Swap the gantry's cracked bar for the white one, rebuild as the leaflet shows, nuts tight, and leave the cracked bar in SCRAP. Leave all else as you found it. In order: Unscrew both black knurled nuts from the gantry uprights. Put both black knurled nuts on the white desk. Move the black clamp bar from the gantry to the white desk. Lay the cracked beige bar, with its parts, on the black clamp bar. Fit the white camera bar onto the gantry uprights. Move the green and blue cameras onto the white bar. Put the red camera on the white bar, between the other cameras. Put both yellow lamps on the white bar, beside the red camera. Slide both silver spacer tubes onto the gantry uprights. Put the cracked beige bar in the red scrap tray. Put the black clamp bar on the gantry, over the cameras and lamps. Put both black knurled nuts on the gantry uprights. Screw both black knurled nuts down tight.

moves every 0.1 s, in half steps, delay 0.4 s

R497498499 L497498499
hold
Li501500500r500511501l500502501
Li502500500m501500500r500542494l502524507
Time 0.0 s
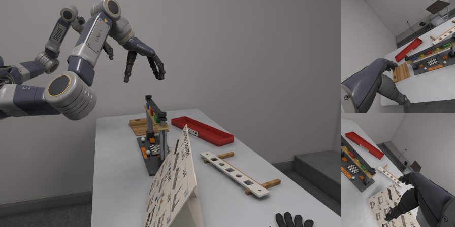C517 R478534475500600500587500549096t515488623i521606624m504606625r487607622l472604602e442534404 L414526581500600500413500451096t515512623i521394624m504394625r487393622l472396602e343531591

Lm502500500r502564467l506554496
Li502500500r503553448l507562468
Lr502525452l504540454
Ll502514464
hold
Lr500500498l501500497
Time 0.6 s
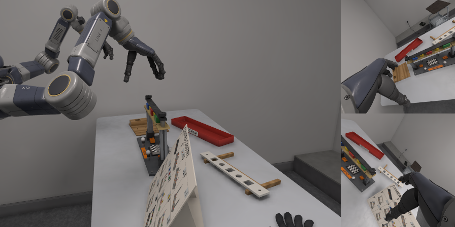C517 R478534475500600500587500549096t515488623i521606624m504606625r487607622l472604602e442534404 L414526581500600500413500451096t515512623i523395624m505394625r488435615l474421609e343531591

Lr500500499l501500498
Ri501500500r500489501l500498501 Ll501500498
Ri502500500m501500500r500458494l502476507
Rm502500500r502436467l506446496 Ll500500498
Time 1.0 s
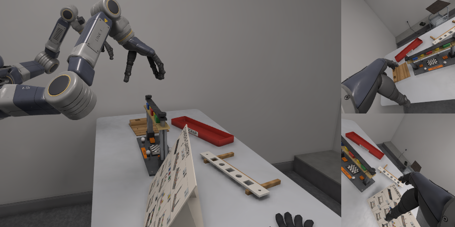C517 R478534475500600500587500549096t515488623i521606624m504606625r487607622l472604602e442534404 L414526581500600500413500451096t515512623i524395624m506394625r490460567l478462564e343531591

Rm502500500r503447447l507438468
Ri501500500r502475452l504460454
Rl502486464 Ll500499499
hold
Rr500500498l501500497
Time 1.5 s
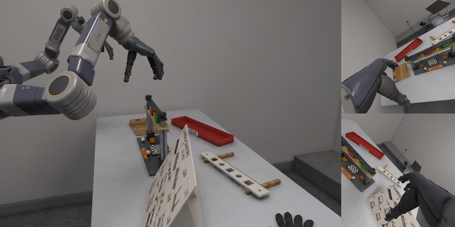C517 R478534475500600500587500549096t515488623i523605624m505606625r488565615l474579609e442534404 L414526581500600500413500451096t515512623i524395624m506394625r490460566l479462562e343531591

R499496498r500500499l501500498 L499496498
R499484498l501500498e501486502 L499484498e502486499
R497468499e501470502 L496468498e500470500
R496456498l500500498e501458502 L496456498e502460499
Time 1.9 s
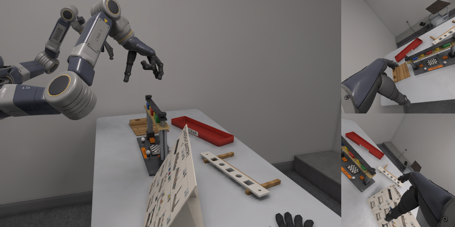C517 R478534475500600500587500549096t515488623i524605624m506606625r490540567l478538564e442534404 L414526581500600500413500451096t515512623i524395624m506394625r490460566l478461560e343531591

R496448498e501454504 L496448498e505454497
R497454499e501458504 L497454499e503458498
R497460499l500501499e502462503 L497462499e502462499
R497462499e501464502 L498464501e501464502
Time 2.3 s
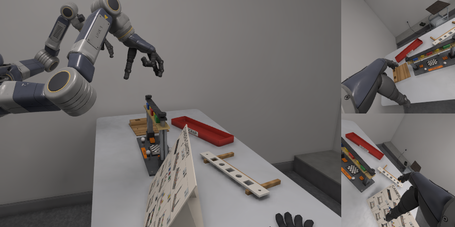C517 R478531475500600500587500549096t515488623i524605624m506606625r490540566l479538562e442530404 L415522581500600500413500451096t515512623i524395624m506394625r490460566l478461560e343527591

R497458499e501460502 L500458500e502460499
R497462499e501462502 L497460499e502462499
R499462498e501464502 L496462498e502464499
R499462498e501464502 L496462498e502464499
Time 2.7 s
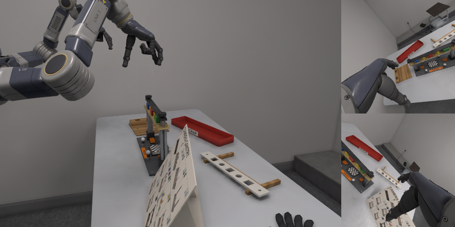C517 R478522475500600500587500549096t515488623i524605624m506606625r490540566l479538561e442521405 L414513581500600500413500451096t515512623i524395624m506394625r490460566l478461560e343518591

R497464499e501466502 L499464498e502466499
R497466499e501468502 L499466498e503468501
R497472499e502470499 L497472499e499470503
R497482499e501480497 L497484499e499484503
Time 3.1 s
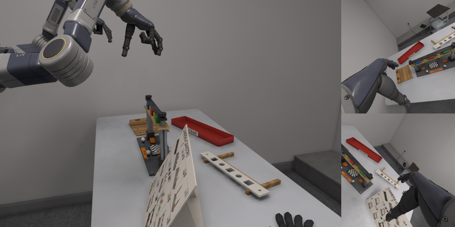C517 R478512475500600500587500549096t515488623i524605624m506606625r490540566l478539560e442512405 L414504581500600500413500451096t515512623i524395624m506394625r490460566l478461560e343509591

Le497496502
hold
hold
hold
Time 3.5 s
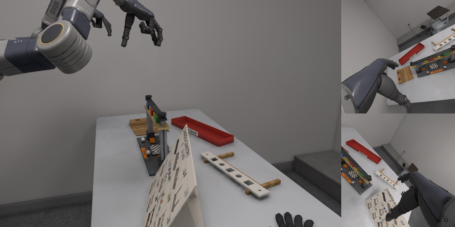C517 R478505475500600500587500549096t515488623i524605624m506606625r490540566l478539560e442505405 L415497581500600500413500451096t515512623i524395624m506394625r490460566l478461560e343502591

R496498498
Re505508511
Re511522524
Re514528532
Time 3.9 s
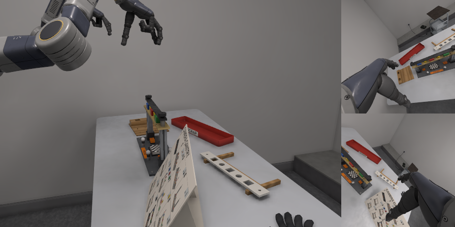C517 R478505475500600500587500549096t515488623i524605624m506606625r490540566l478539560e442504404 L415496581500600500413500451096t515512623i524395624m506394625r490460566l478461560e343501591

hold
hold
hold
hold
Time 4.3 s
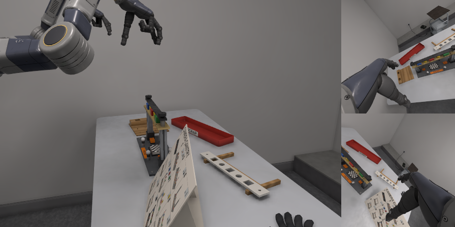C517 R478505475500600501587500549096t515488623i524605624m506606625r490540566l478539560e443506406 L414496581500600500413500451096t515512623i524395624m506394625r490460566l478461560e343501591

L496498498 B503503497
B512509489
B523518477
B533525467
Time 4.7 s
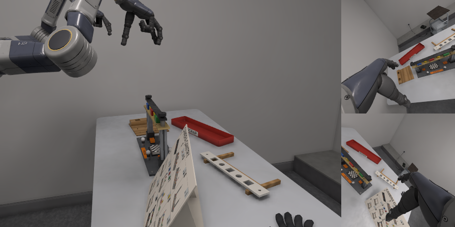C517 R478505475500600500587500549096t515488623i524605624m506606625r490540566l478539560e443508408 L415496581500600500413500451096t515512623i524395624m506394625r490460566l478461560e343501591

B541531460
B547534457
B548535455
B545533456
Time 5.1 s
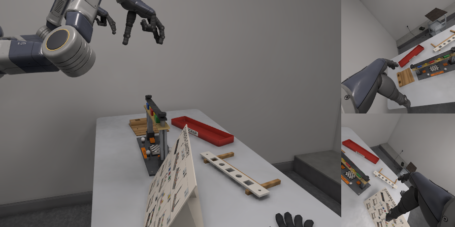C517 R481504474500600501590500544096t515488623i524605624m506606625r490540566l478539560e444508410 L422495583500600501411500455096t515512623i524395624m506394625r490460566l478461560e350501596

B540530461
B532524469
B522517478
B510508489
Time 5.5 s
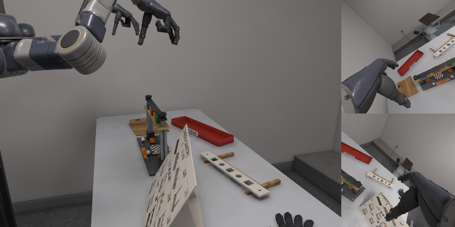C517 R492505479500600500594500534096t515488623i524605624m506606625r490540566l478539560e446508418 L446497593500600500406499466096t515512623i524395624m506394625r490460566l478461560e377501614

hold
hold
R493490507500506500500t500505501i500491501m500494500e502482506 L495500496500506500500t500495501i500509501m500506500 B500500500
R497488528500514500500t500512501i500485501m500488500e501458512 L506510506500514500500t500488501i500515501m500512500
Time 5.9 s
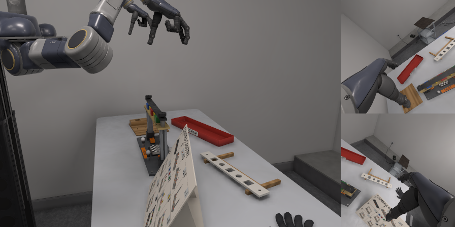C517 R500505479500600500597500524096t515488623i524605624m506606625r490540566l478539560e448508422 L466497598499600500403499475096t515512623i524395624m506394625r490460566l478461560e399501625

R498492547500522500500i500486501m500488500e507460522 L512524514500522500500i500514501m500512500e488516511
R493500555500530500500t500513500i500489500m500488500 L508532516500530500500t500487500i500511500m500512500e474516519
R487516552500534500500t500513500i500489500m500488500 L501542512500534500500t500487500i500511500m500512500e468522524
R484536544500534500500t500512500i500496500m500488500e513488530 L498554504500534500500t500488500i500504500m500512500e471538522
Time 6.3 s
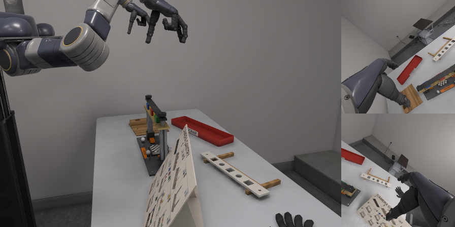C517 R498504478500600501597500522096t515489623i524603625m506605625r490540566l478539560e448507423 L465496596500600500403500478096t515511623i524397625m506395625r490460566l478461560e399502626

R487556535500536500500t500506500i500496500m500495500e505484518 L498566501499536498500t500494500i500504500m500505500e479554516
R491570530500536500500t500501500i500499500e506492516 L501574502499536498500t500499500i500501500m501500500
R492578532500536500500t500504500i500496500m500499500r500500499l501500499e508490523 L504578502500536500500t500496500i500504500m500501500r500500499l501500499
R493580533500536500500t500502500i500498500m500498500l501500500e508484526 L503578505500536500500t500498500i500502500m500502500
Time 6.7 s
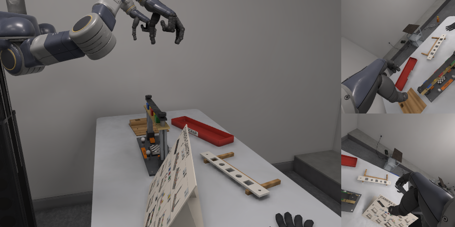C517 R497506491500600501600500498064t515507624i524584626m506587625r490540566l478539560e451500429 L468505599499600501400499501064t515493624i524416626m506413625r490460566l478461560e395506629

R492576534502536499500t500506500i500497500m500496500l500500499e508478533 L502578506500536500500t500494500i500503500m500504500
R490574533502536499500t500499500i500501500m500498500l500500501e513490542 L501576504500536500500t500501500i500499500m500502500
R489576531500536500500t500499500i500501500l500500501e516496549 L499576503500536500500t500501500i500499500r500500501l500500501
R492578532500536500500l501500500e518502560 L501576502500536500500i500499500
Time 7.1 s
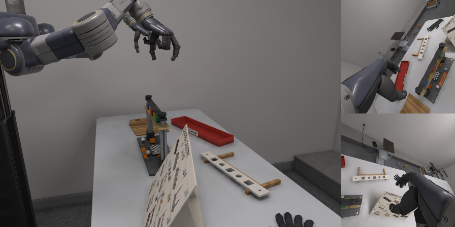C517 R495519497500600500597500475057t515511624i524582626m506584625r490540566l479539560e452497433 L468519600500600500403500525057t515489624i524418626m506416625r490460566l479461560e391519632

R493576533500536500500e515502559 L502578503500536500500
R492576532500536500500e513502563 L502578503500536500500
R492576532502536499500r500500501e513510566 L502576503502536499500
R490574533502536499500e511516567 L502574503502534499500
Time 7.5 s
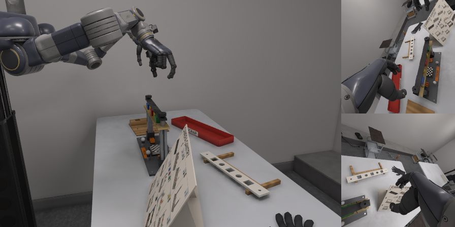C517 R494539505500600500585500447053t515513624i524581626m506581625r490540566l479539560e454495442 L469538601500600500416500554053t515487624i524419626m506419625r490460566l479461559e389531631

R492566527500532500500e509520564 L501566502500532500500
R493556522500526500500e507524553 L501556502500528500500
R496540515502520499500 L498540501500520500500
R496526508502512499500 L497524499500512500500
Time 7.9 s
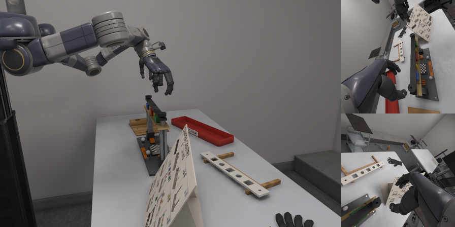C517 R492556513500600500567500426054t515512624i524581626m506581625r490540566l479539560e457495455 L470555602500600501433500574054t515488624i524419626m506419625r490460566l479461560e388541629

R496510501500506500500 L498510497
R496502498
hold
hold
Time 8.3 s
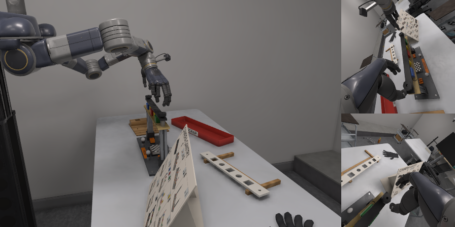C517 R491567518500600500552500415054t515512624i524581626m506581625r490540566l479539560e458500466 L470567603500600500448500585054t515488624i524419626m506419625r490460566l479461560e389545626

hold
L499498498
R498498497 L499496498
R498496497
hold
R498498497 L498498497
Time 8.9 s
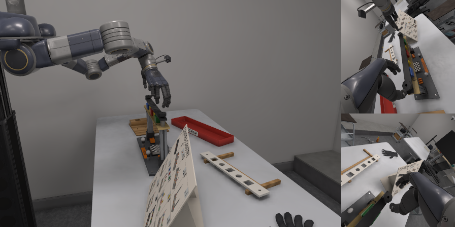C517 R491568518500600500551500414054t515512624i524581626m506581625r490540566l479539560e458502468 L470568603500600500449500586054t515488624i524419626m506419625r490460566l479461560e389546626

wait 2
R496520505t500505500i500495500m500495500 L496518505t500495500i500505500m500505500
R495540511500498500500 L492538513
R495548511t500505500i500495500m500495500 L492548513t500495500i500505500m500505500
R497544509t500504500i500494500m500495500 L494546509t500496500i500506500m500505500
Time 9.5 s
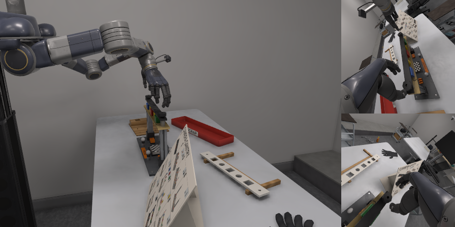C517 R491567518500600500551500414054t515512624i524581626m506581625r490540566l479539560e458501467 L470567603500600500449500586054t515488624i524419626m506419625r490460566l479461560e389545626

R496534505t500504500i500494500m500495500e501518512 L498534504502500499500t500496500i500506500m500505500
R496522498t500504500i500494500m500495500e500508507 L497520499t500496500i500506500m500505500
Rt500504500i500499500m500495500 L496508498t500496500i500501500m500499500
Rt500504500m500495500 Lt500496500m500499500
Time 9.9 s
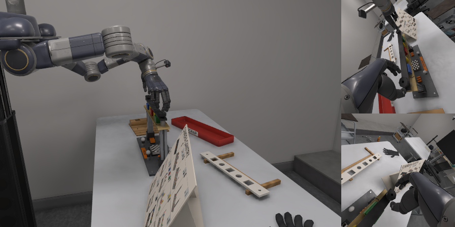C517 R491574520500600500552500414045t515517624i524577626m506576625r490540566l479539560e459506470 L469574605500600500449500586045t515483624i524423626m506424625r490460566l479461560e387549625

Rt500504500m500495500 Lt500496500
Rt500504500m501500500 Lt500496500
Rt500504500 Lt500496500
Rt500504500m500500499 Lt499496500
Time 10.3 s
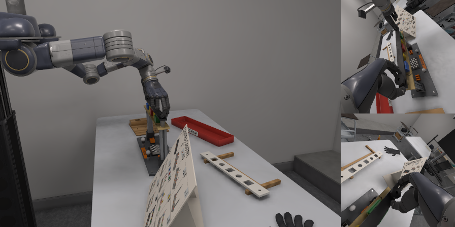C517 R490580521500600500552500414036t515520624i524572626m506571625r490540566l479539560e459508471 L469580606500600500449500586037t515480624i524428626m506428626r490460566l479461560e386552624

R499500498t500504500 Lt499496500
Rt499504500 Lt500496500
Rt500501499i500497499m500498499 Lt500496500
Rt500506498i500494499m500495499r500500498l500500499 Lt500497499i499505499m500503499r500500499l500500499
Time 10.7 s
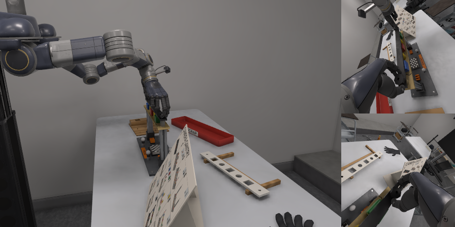C517 R490580521500600500552500414031t515526624i524573626m507570626r490540566l479539560e459508471 L469580606500600500449500586033t516474624i524427626m506426626r490460566l479461560e386552624

Rt501512497i499491499m500492498r500500497l500500497 Lt501491497i499508498m500506498r500500497l500500497
Rt501515496i499491498 Lt501486496i499511498m500509498l501500497
R497498499t501512497i499493499m500494498r500500497 Lt501485496i499509498m500508498r500500497
Rt501511497m500495498r500500497l501501497 Lr500500497l501499497
Ri499494499 Lt501485495
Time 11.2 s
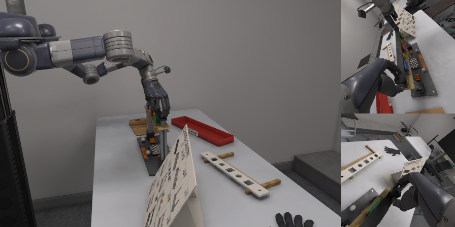C517 R490580521500600500552500414028t515528624i524572625m506569625r490540566l479539559e459508471 L469580606500600501449500586029t515471625i524427626m506426625r490460566l479461560e386552624

Rr500500497 Li499509498m500508498r500500497
Rr500501497l500500498 Lr500500497l500500498
R499498498500494500500t502516495i499490497m500492497l500500498 L499498498500494500500t502477491i498513497m500512496l500500498
R499498498500486500500t502520494i499488497m500490497r500501498l500500498 L499498498499486498500t503472489i498515496m499514495r500499497l500500498
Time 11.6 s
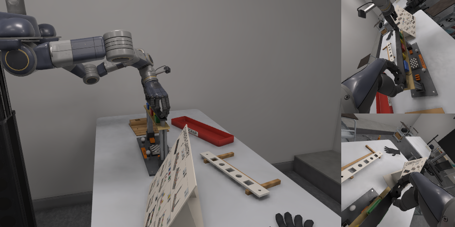C517 R490580521500600500552500414027t515529624i524572626m506569625r490540562l479540555e459508471 L469580606500600501449500586027t515470624i524429625m506428625r490460562l479460556e386552624

R499498498500460500500r500501498l500501498 L498498497500460500500t503471489i498516496m499515495l500499498e472516502
R499498498500422500500t502522493i499487497m500489496 L497498495500422500500r500499498
R499498496502398499500t502524491i498485496m500488495e495466417 L498498494500398500500r500499499
R499498496503392501500t501520493i498487497m500490496r500501499l500501499 L497498492500394500500
R501500497501394502500e484480407 L500498493500394500500
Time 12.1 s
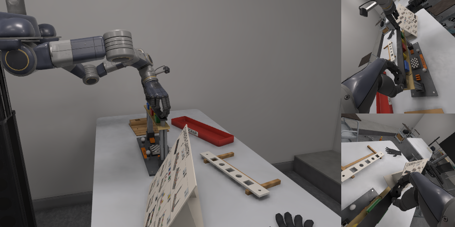C517 R491580521500600500556500417026t516529624i524572625m506568625r490541558l479540553e459508470 L469580606501600500444500583026t514470624i524429625m506428625r490460559l479460553e385553624

R500498500500394500500m500490497 L501498494499394498500t505471488r500499499l500499499
R499498498500400500500r499501499e474490414 L501498494499398498500
R497500499502412499500e475484437 L499498496500412500500
R497500499503424501500e478480457 L499498498500422500500
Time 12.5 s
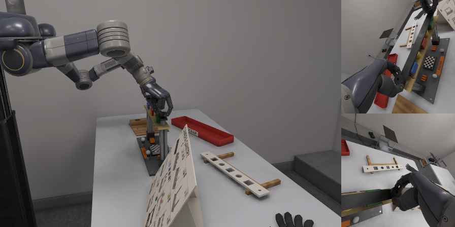C517 R491580520500600500596500470025t516530624i524572625m506568625r490541557l478541551e458502454 L469580605500600501405500531026t514470624i524430625m506428625r490459557l478459552e375560622

R497500499501430502500 L499498498500428500500
R498500501500436500500 L499498498501436502500
R498500501502440499500 L499498498501442502500
R498500501502442499500t502521493 L497498499500442500500
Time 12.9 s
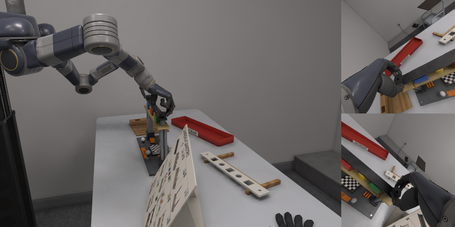C517 R491580520500600499594500535026t515529624i523572625m506568625r490542556l478542551e454498437 L470580604501600500406501465026t514470624i524430625m506428625r490458556l478458551e379564617

R497500499500446500500t502520493i499488497e498590472 L497498499500446500500
R496498501500454500500t502523492i499487497m500489496e501592483 L497498499501456502500
R496500501499462498500t502520493i499488497m500491496e501572497 L497498499501464502500e532484491
R496500501499466498500e502560506 L499498498500468500500e530468509
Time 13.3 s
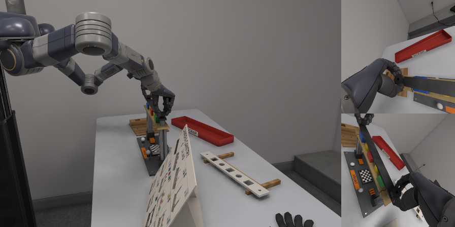C517 R491580520500600500561500579026t515529624i523571625m506568625r490543556l478542551e451500430 L470580604501600500439501421026t514470624i524430625m506428625r490458556l478458551e389564613

R496498501500466500500t502522492m500490496e502556511 L501496497499470498500e530416549
R497498502502466499500t503525491i498486497m499489496e504550517 L497498502500468500500e530396557
R497498502502466499500t503528489i498485496m499488495e505544523 L495498503498464501500e530408535
R497498499500454500500t502521493i498489497m500491497r500501500e510544537 L496498501498452501500e540404514
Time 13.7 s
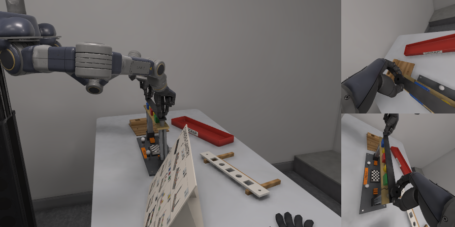C517 R492580520500600500530500595025t515529624i524571625m506568625r490543556l478542551e451517426 L470580604500600501470501405026t514470624i524430625m506428625r490458556l478458551e397562609

R497500499498434501500 L496500501498434501500e552386499
R497500499499436498500 L497498502499434498500e548410485
R496498498499454498500t502521493i499487497m500490497 L496498501499452498500e533450481
R494498499500474500500t502524491i499486497m500488496 L494498499500476500500e517472489
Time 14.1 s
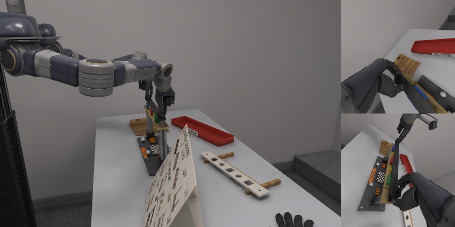C517 R491580520500600501505499600025t515529624i524571625m506568625r490543556l478542551e451527428 L470580604500600501494501400026t515469624i525430625m506428625r490458556l478458551e403544618

R494498499500490500500t503527490i499484496m500487495 L494498499500492500500
Rt504529489i498484496m500486495
L497498499
Rt504527489m499487495 Lt504473489r499499500
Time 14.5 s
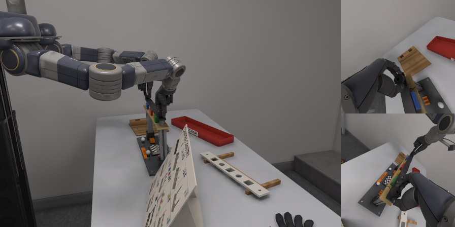C517 R492580520500600500464500593025t515529624i523572625m506568625r490543556l478542551e454530438 L470580604501600501536500407026t515470624i525430625m506428625r490458556l478458551e412526617

R494500499500502500500t502514496i499493499m500494498 L497498499500502500500t502487496i499507498m500507498
R494500499500506500500t500499500i501500500m500501500 L497498499500504500500t500501500i500499500m500500501r500501500e502492499
R496498498500518500500t500498500i500502500m501502500 L497498499500516500500t500502500i500498500m500498500r501501500e496472508
R496500498500534500500t501498500i500503500m500503500 L497498499500534500500t500502500i500497500m500497500e492458513
R496500498499556498500t501497500i500504500m500504500 L497498499500556500500t499503500i500496500m500496500e479456523
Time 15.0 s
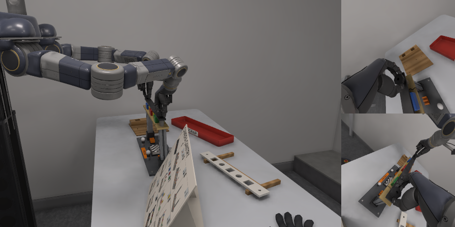C517 R492580520500600501460499592025t515529624i524571625m506568625r490543556l478542551e455531439 L470580604500600501539500408026t515470624i525430625m506428625r490458556l478458551e413524616

R497498499499576498500t501491500i500506500m500507500r500498502l500499502 L497498499500574500500t499510500i500494500m500494500r500501502l500501502
R497498499500586500500t501489500i500503500m500505500r500498504l500499503 L494500499500584500500t499512500i499497500m500497500r499501504l500501503e452472539
R498496501502582499500t501492500i499500500r500498507l501498506 L496498501500582500500m501500500l501502506
R497498502502576499500t500497500r500500505l500499504 L498498501500576500500t500503500r500501506l500501504e443498540
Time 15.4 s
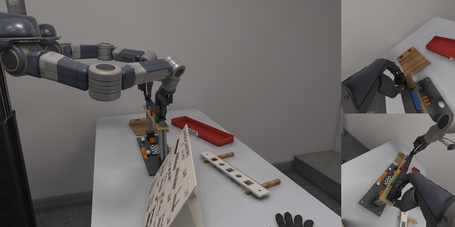C517 R491580520500600500472499596030t514527624i524573625m507570625r490543556l478542551e454531436 L470580604500600501527500404030t516472624i525428625m506426625r491458556l478458551e411519618

R498498501501574502500r500500503e499474496 L500498500500572500500
R497500499501574502500r500500502l500500502 L499500498500572500500m500501500r500500504l500500502
R497502499500576500500r500500502 L497500499500574500500r500500502e437492528
R500496500499578498500r500500502 L498496501499576498500r500500502
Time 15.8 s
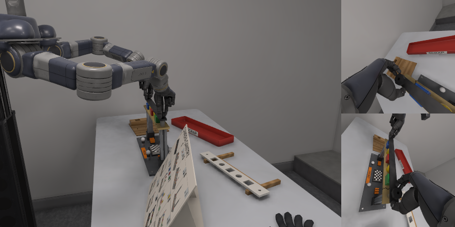C517 R491580520500600500530500595045t515517624i524577625m506576625r490541560l478540554e450527425 L469580604500600501469501405046t514483624i524423625m506422626r490459559l478459554e401512626

R500496500500580500500r500500502l501500501e526498550 L497498499500580500500l501500501e437492525
R498496501502582499500l501500501 L497498499500582500500
R497500499502578499500r500499501e525504567 L497502499500576500500l500500501
R499502498500572500500r500499501l500500501 L497502499497568499500
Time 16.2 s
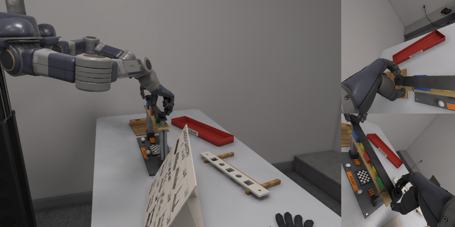C517 R491580520500600500576500565045t515517624i523576625m506576625r490541564l478540557e451523426 L470580604500600501423500436045t514483624i524423625m507423626r490460564l478460557e387512634

R501498497498566501500l500499501 L500496500500564500500l500501501
R499500498498566501500e515508567 L500498500502566499500
R497500499500568500500 L499498498500568500500
R497500499500570500500e509510568 L499498498500570500500e512588492
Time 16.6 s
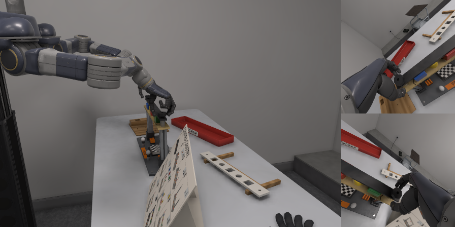C517 R491580520500600501599500511045t515517624i523576625m506576625r490541566l479540559e455524438 L469580604500600501401500490045t515483624i524423625m506424626r490460566l479460558e375510637

R499500498500574500500 L498498497500576500500e529604483
R499500498500588500500e505482580 L498502497500592500500
R498500497498598501500e503452584 L498500497502602499500
R501496497500594500500e499448578 L498498497502596499500
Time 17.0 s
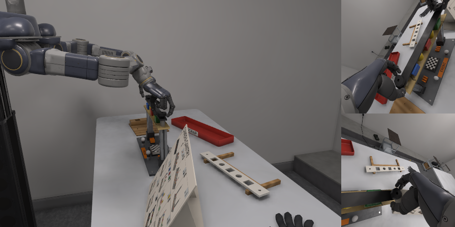C517 R491580520500600501592500462045t515517624i523576625m506576625r490540566l478539560e459526452 L470580605500600501407500537045t515483624i524423625m506424626r490460566l479461559e372517638

R499498496500580500500e494456564 L498498497502580499500
R499498496500554500500e495468544 L498498497502556499500
R498496497502532499500 L498498497501532502500
R496496498502514499500 L496496498501514502500
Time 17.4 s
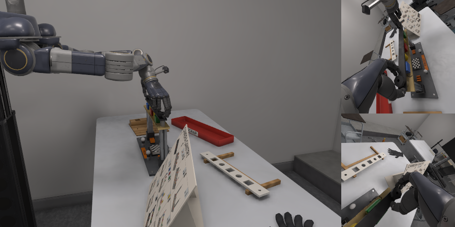C517 R491580520500600500558500419045t515517624i523576625m506576625r490540566l478539560e459522468 L470580604500600500441500581045t515483624i524423625m506424626r490460566l479461559e382531634

Re500498507
hold
hold
hold
